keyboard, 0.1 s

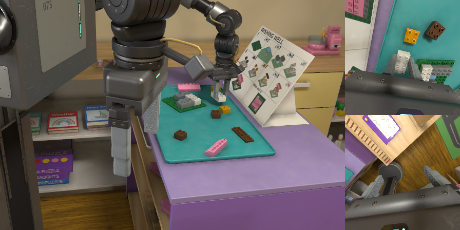R -33 287 478, 0 100 0, -26 0 -96, 110. L 220 605 1406, 0 100 0, -92 0 -40, 30. Base. Camera 1437, 2 45 89, 100 -5 0

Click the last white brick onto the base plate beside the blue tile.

L> a19 r5 s2 q1 x10
